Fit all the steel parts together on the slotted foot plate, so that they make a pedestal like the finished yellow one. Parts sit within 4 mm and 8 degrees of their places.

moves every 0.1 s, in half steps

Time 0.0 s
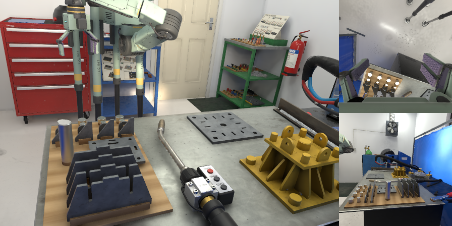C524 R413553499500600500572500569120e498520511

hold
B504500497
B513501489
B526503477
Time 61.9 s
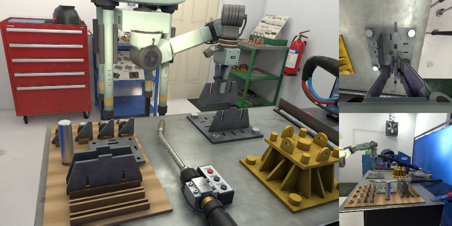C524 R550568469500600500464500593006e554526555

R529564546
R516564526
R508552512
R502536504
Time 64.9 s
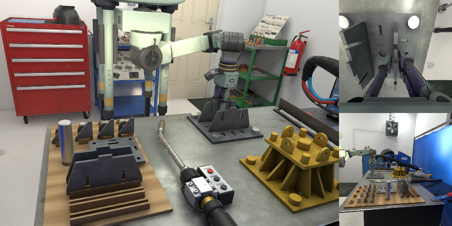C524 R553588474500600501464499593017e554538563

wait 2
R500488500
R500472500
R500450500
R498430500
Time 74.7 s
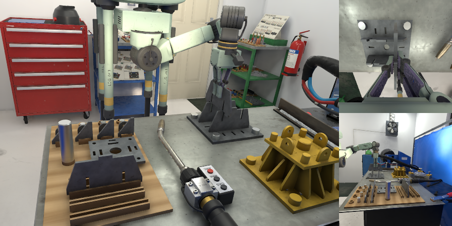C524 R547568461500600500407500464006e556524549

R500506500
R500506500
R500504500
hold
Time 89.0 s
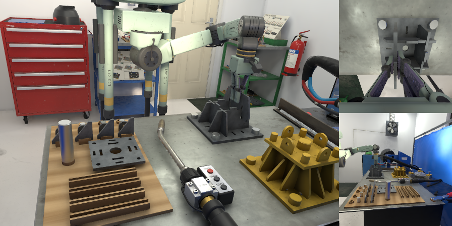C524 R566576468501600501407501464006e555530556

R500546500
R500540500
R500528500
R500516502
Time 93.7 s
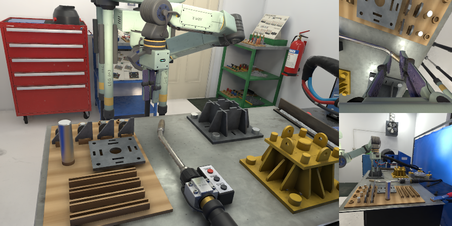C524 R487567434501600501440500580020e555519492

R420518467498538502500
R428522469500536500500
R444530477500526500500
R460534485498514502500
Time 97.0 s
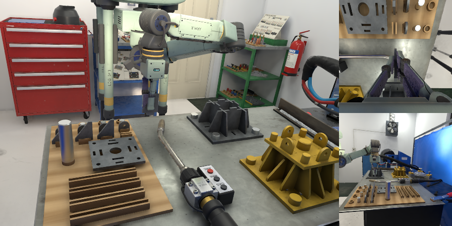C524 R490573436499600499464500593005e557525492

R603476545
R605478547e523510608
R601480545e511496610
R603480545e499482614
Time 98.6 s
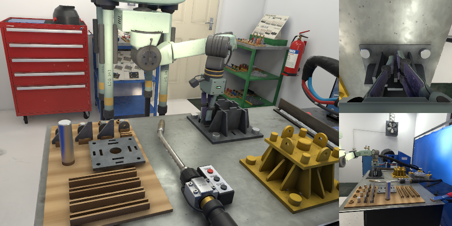C524 R539591458500600500464500593005e561538545

hold
R500500500
hold
hold
R500498500
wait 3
R504502502502502500500
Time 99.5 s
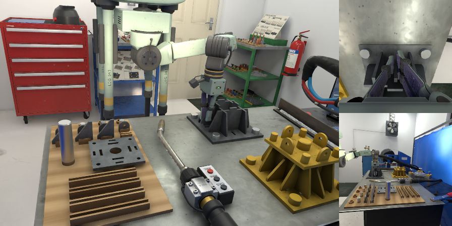C524 R539591458500600500464500593005e561538545

R508506502
R508508502
R502508500
R500508500
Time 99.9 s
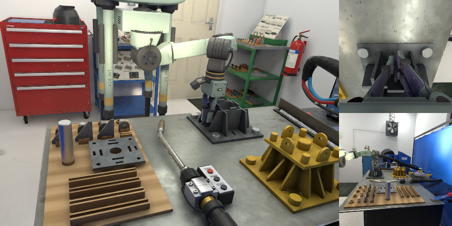C524 R540592458500600501465499594005e562539545

R500508500
R500508500
R500508500
R500508500
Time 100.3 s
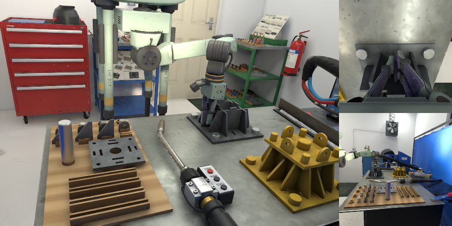C524 R540594458500600501465499594005e562539545

R500506500
hold
hold
R500502500500500500511
hold
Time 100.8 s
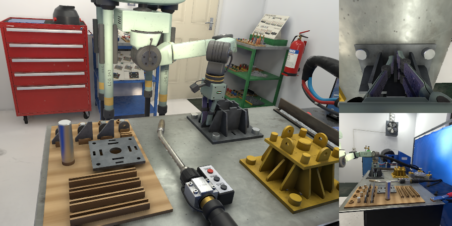C524 R540595458500600501465499594007e562540545

hold
hold
hold
hold
R500488500
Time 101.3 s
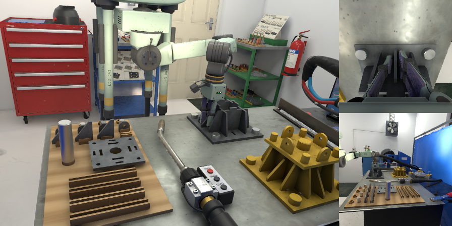C524 R540595458500600501465499594017e562540545

R500474500
R500452500
R500432500
R498412500
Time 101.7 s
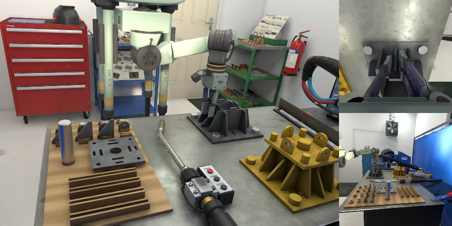C524 R540584458500600501465499594017e561536545

R492402496500500500503
R462418484
R430444469
R407470459
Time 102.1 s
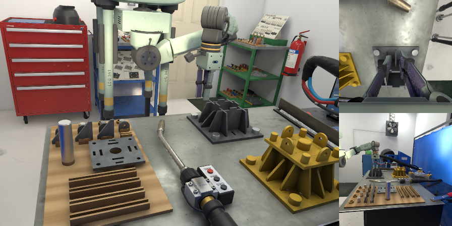C524 R530568454501600500465500594020e560526539

R399484457
R395496457
R397500457e497480406
R397502455e499496396
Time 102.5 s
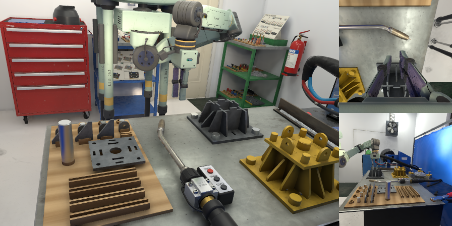C524 R509567445501600501465499594020e559518521

R397502455e491494392
R397504455e485504386
R395502455e475500384
R395502455498498502500e469508384
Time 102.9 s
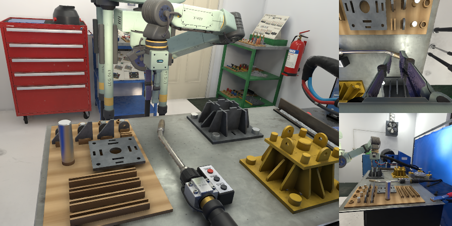C524 R488568435501600501465499594020e555518497

R399502455e461510387
R397506455
R401510457e445504401
R407514461e447520405
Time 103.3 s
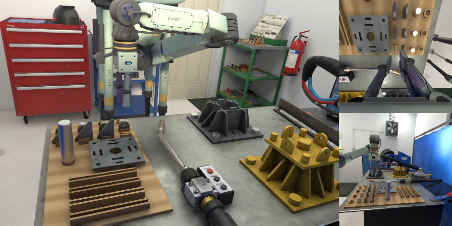C524 R467569426501600501464500593020e545518474

R420520465e449522421
R440530473
R460534483
R480530490
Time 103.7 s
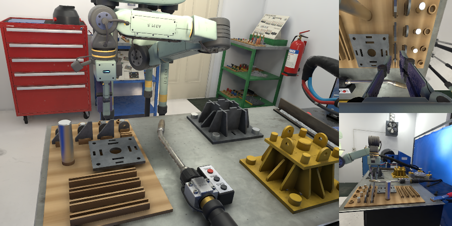C524 R455575421501600500464500593020e536521461

R494524496
R500514500
hold
hold
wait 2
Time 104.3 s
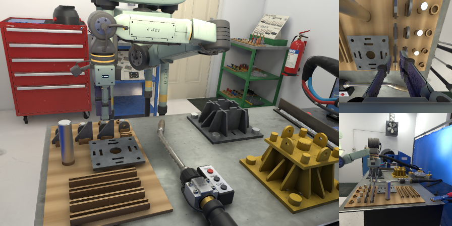C524 R455577421500600500464500593020e536522460

R500508500
R502518500
R502536500
R500548500
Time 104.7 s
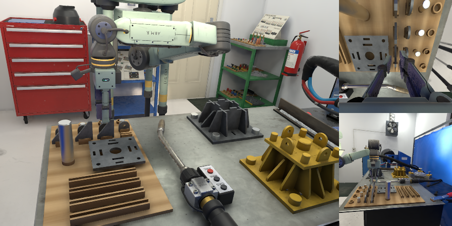C524 R455581421500600500464500593020e536524460

R500552500
R500546500
R500534500
R500524502500500500480
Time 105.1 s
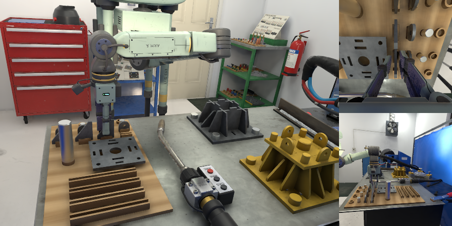C524 R455591421500600500464500593020e537528459

R500512500
R500506500
hold
hold
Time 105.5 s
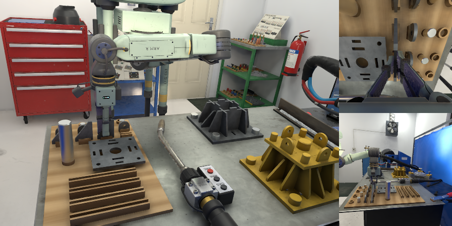C524 R455592421500600500464500593006e537529458

R500502500
hold
hold
R500490500
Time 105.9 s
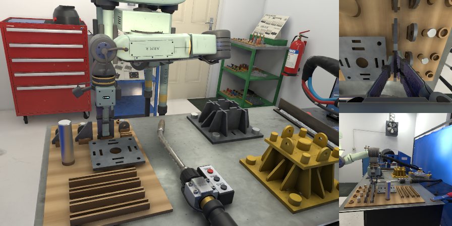C524 R455592421500600500464500593005e537529458

R500478500
R502456502
R510440504500496500500
R536438514500478500500
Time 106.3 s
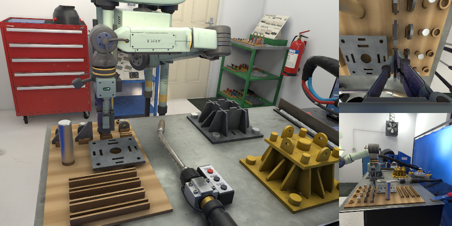C524 R456584422500600500463500593005e537525460

R562446525500458500500
R580460533500442500500e553478579
R584470535502434500500e557508573
R586478537502430500500e555514577
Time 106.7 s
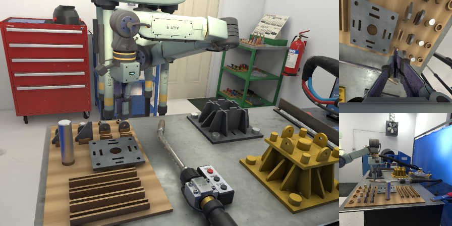C524 R471575428500600500432500573005e548522475

R588482535502430500500
R586484537502432498500
R588484537502432498500
R588486537500432498500
